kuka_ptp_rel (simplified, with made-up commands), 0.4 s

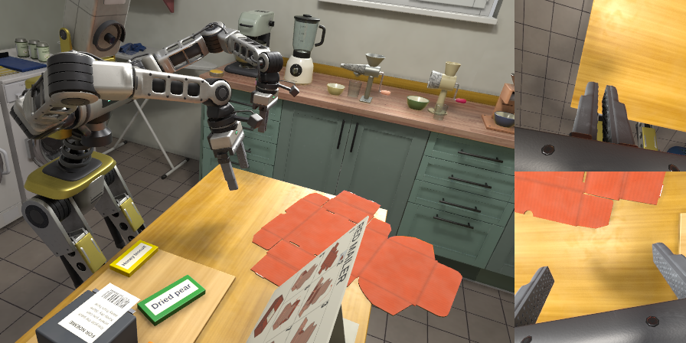R joints 127 28 -122 91 -72 65 -130, 536 -128 191, 34 4 -94, 9 -100 -2, 104. L joints 125 32 -122 80 -59 85 -145, 506 203 189, -1 0 -100, -6 -100 0, 7. Torso joints 381. Base. Camera 773 -940 648, -20 86 -47, 96 28 10

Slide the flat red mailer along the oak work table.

R: PTP_REL {A1 -12.16, A2 -10.75, A3 -1.50, A4 -16.22, A5 -8.67, A6 -12.14, A7 -1.26}
R: GRIP(100.0)
L: PTP_REL {A1 -9.08, A2 2.22, A3 1.79, A4 -7.28, A5 -5.65, A6 -1.96, A7 -8.05}
L: GRIP(0.1)
